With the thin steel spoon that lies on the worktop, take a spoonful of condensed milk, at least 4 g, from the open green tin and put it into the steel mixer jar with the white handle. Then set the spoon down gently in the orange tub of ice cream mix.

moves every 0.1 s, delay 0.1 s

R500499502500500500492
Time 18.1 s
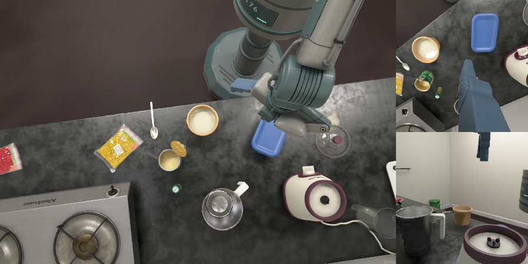C582 R540677283500600500573500431090e560554355

R496502504501503499500
R489508507503508497484
R479517511505515494500
R469525516507521491493
R463531519508526488500
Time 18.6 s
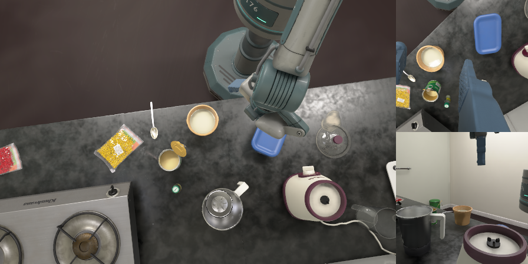C582 R532684287510599507557500418067e552558350

R460533521508528486492
R459534521506529484500
R459534520504530484492
R459534519503530484500
R459534519501530484492
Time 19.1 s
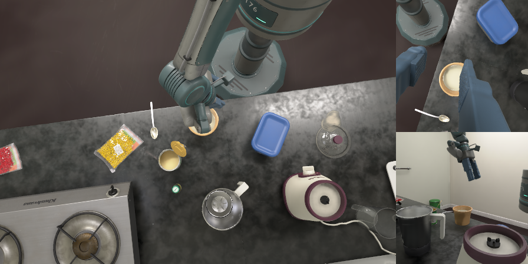C582 R510703297543590502505500400050e524575346

R459535518499530484500
R459534517497530484492
R458534516495530485500
R457534515493530486493
R457533515491530486500
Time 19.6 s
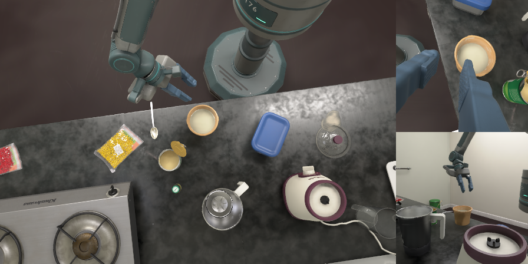C582 R486722306560573466450500414027e494597357

R457533515490530487500
R456534514488530489500
R456533513487530490500
R458534511487530492500
R462535507486528494500
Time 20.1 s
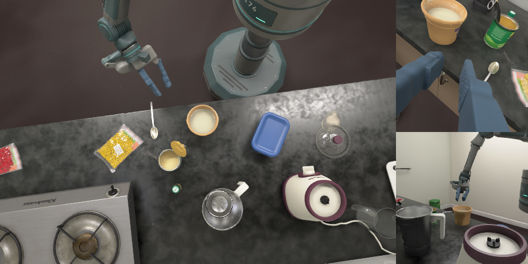C582 R461741315541548422411501454027e476625376

R471536501487525496500
R481536494489521497500
R490530490492516498500
R497523489495511500500
R501513492497506501500
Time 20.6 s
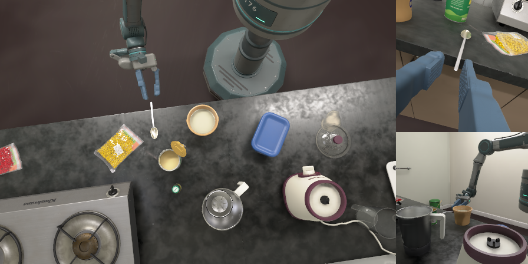C582 R451758313514530406401501485027e473647382

hold
R502499499
hold
hold
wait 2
R503497499
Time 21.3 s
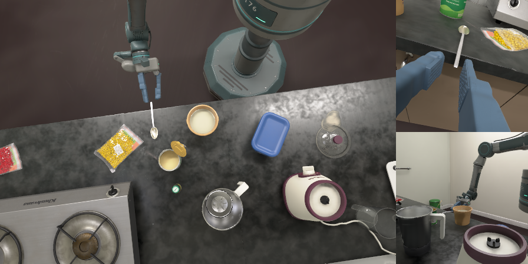C582 R451760312511529405401500488027e474652380

R503496499
hold
hold
hold
R502501495500501500495
R504502491500501500491
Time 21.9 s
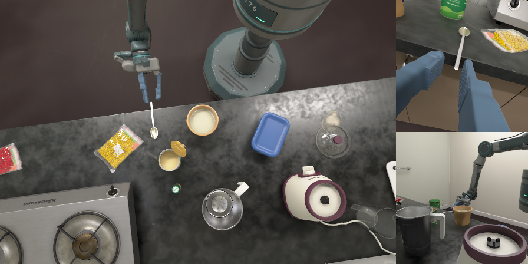C582 R451760311511529405401500489027e474651380

R504502489
R504501490499500500495
R504500492
R503499495500501500485
R502498497
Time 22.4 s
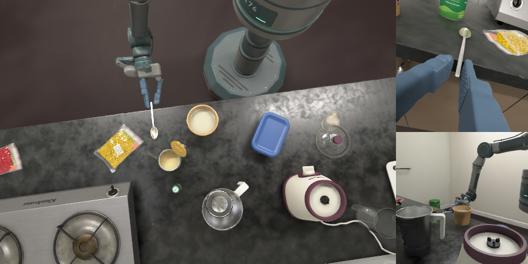C582 R453761306510528405401500489010e475653376

R502498499500500500500
hold
R501497500
R502486501
R502473500
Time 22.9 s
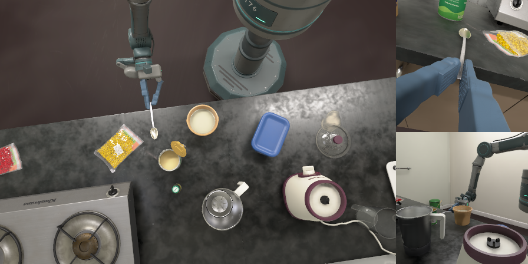C582 R453760306510528405401500490005e475651376

R502457495504497501500
R503447489509494501500
R506446479516490503500
R508450471522486505500
R509456465526483508500
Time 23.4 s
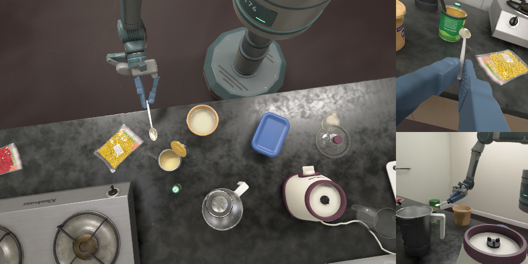C582 R454736299518545412402500480005e481617367

R508460463528482510500
R507462463527483512500
R506462464526483514500
R506465466525484515500
R505472469523485516500
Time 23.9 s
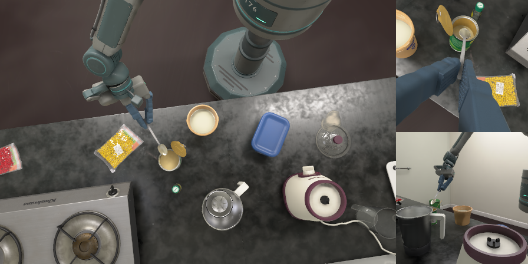C582 R458718281528581449412500452005e496599352

R503488478518488514500
R502501488512492510500
R501505496506496505500
hold
hold
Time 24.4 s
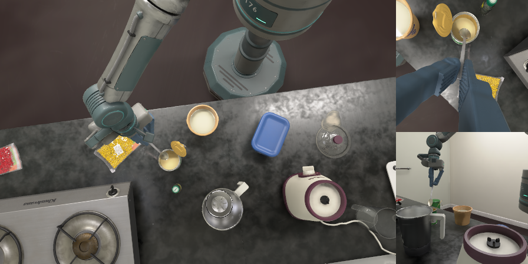C582 R459712270516597481423500436005e506599340

hold
hold
hold
R501500502
R500500503
hold
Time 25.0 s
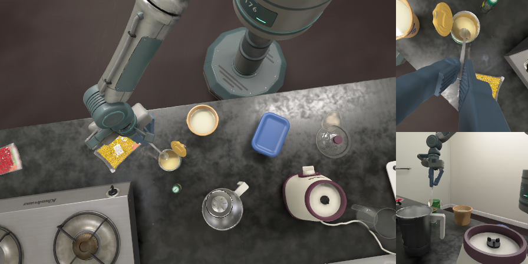C582 R459713271516597481423500436005e506599340

hold
hold
R506505499500500502500
R509512497501501504500
R509519495502501504500
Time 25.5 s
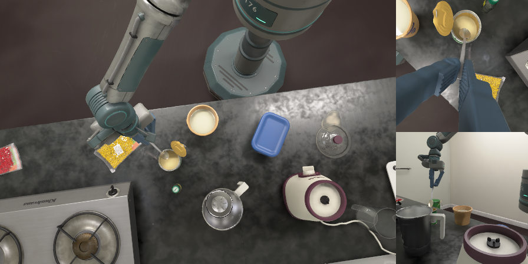C582 R460716270514597481423498436005e507599339

R507522495503501504500
R506524496503500503500
R506522496502500502500
R504519497
R503514498
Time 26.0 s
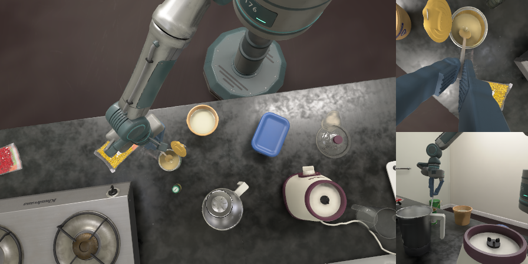C582 R463727268509598486423498437005e508606334

R503512499
R503510499499500500500
R502508499496500497500
R502506500493500494500
R501505500492500493500
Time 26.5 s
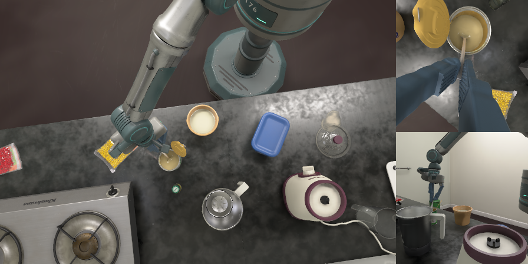C582 R464734266512598482423498437005e507611333

R501503500492500493500
R499500504491500492500
R495496509488500490500
R492496513483500485500
R489498514478500480500
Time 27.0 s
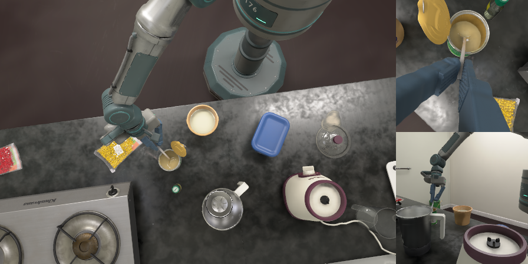C582 R462734269530587461422498437005e497615341

R488503514472500475500
R489506513468500472500
R492497511472500476500
R497483507481500484500
R502468502491500493500
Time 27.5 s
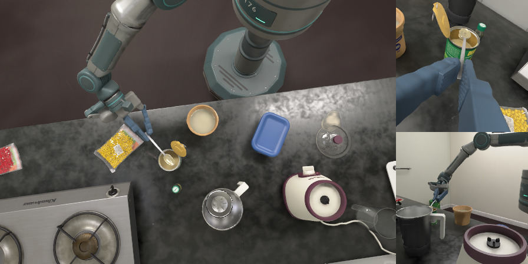C582 R456733275557542429422500437005e483643355

R503460500498500499500
R502460500502500501500
R502467501
R502479500
hold
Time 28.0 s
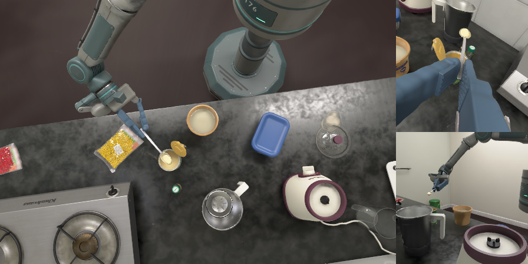C582 R456716275557541428422500438005e484629356

hold
hold
hold
hold
R502498500
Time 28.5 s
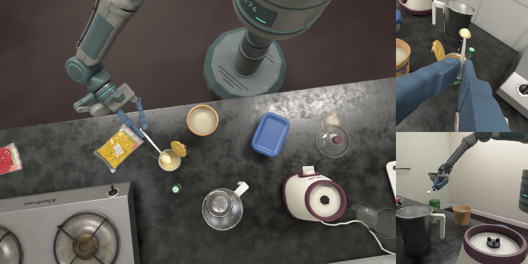C582 R456715275557541429422500437005e484628356

R503498500
R503498500
R502498500
hold
hold
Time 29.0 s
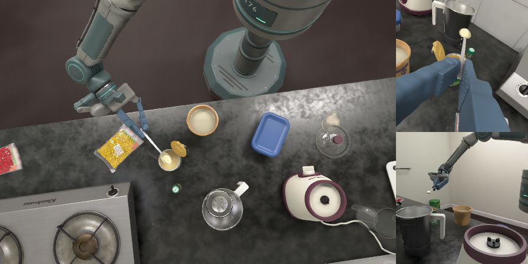C582 R457715275557541429422500437005e484628356

hold
hold
hold
hold
hold
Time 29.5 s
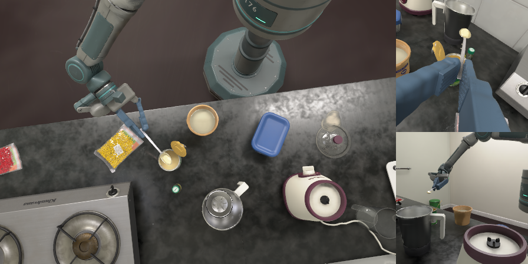C582 R457715275557541429422500437005e484628356

hold
hold
R511499491
R523499480
R535498469
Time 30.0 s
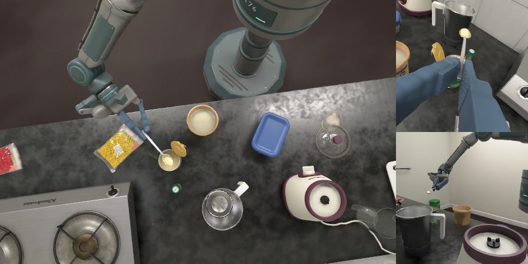C582 R461715270557541429422500437005e486626353

R542498462
R546499459500499500500
R547499458500499501500
R546498458499499502500
R546497459498499505500
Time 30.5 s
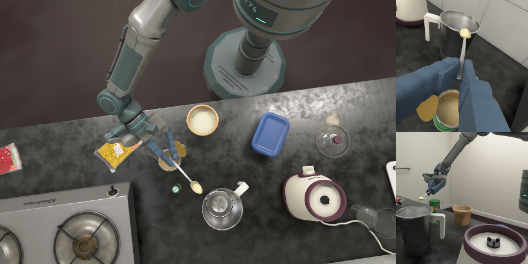C582 R484715247558541430423499436005e498622338

R543495461494498515500
R537491465490496526500
R523487477486494535500
R509485490483491541500
R502486497482487543500
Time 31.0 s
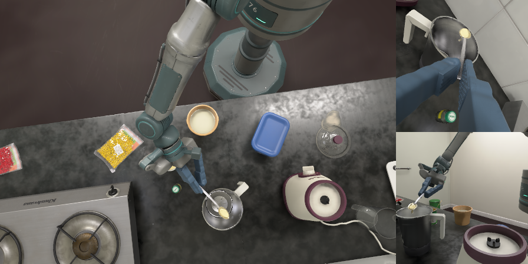C582 R499712231542551425438457435005e511610330

R501488497483484543500
R504490495484482542500
R504490495486481539500
R504492497489483530500
R503494499492487520500
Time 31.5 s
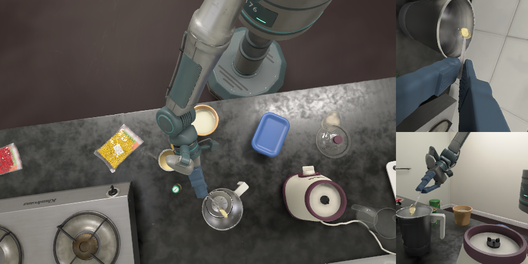C582 R501706229524555420514416447005e520597330

R501496500494492511500
R501497501495495506500
R501499501496496504500
R501499501496496504500
R500498501496496504500
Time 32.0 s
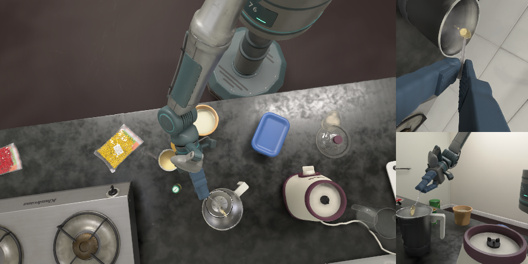C582 R501706228525551418532416457005e520598329

R500498502496496504500
R501498502496496504500
R501499501496496504500
R501499501496496504500
R501498501496496504500
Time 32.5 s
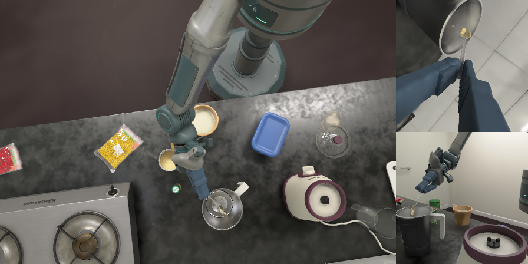C582 R501706228527548416542416466005e518600329

R501498501496496504500
R501499501496496504500
R501499502496496504500
R501499502496496504500
R501499501496496504500
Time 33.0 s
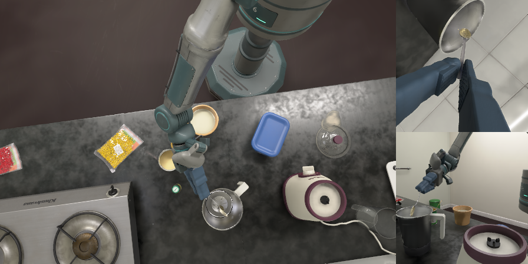C582 R501706228530544415550417474005e517601329

R501498501496496504500
R500498501496497504500
R500498502496497504500
R501499502495496504500
R501499501496496504500
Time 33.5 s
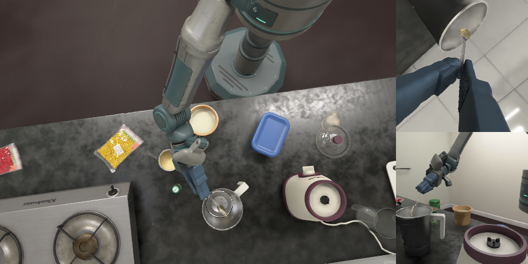C582 R502706228532541414558420484005e516603329

hold
R500498501499499501500
hold
hold
hold
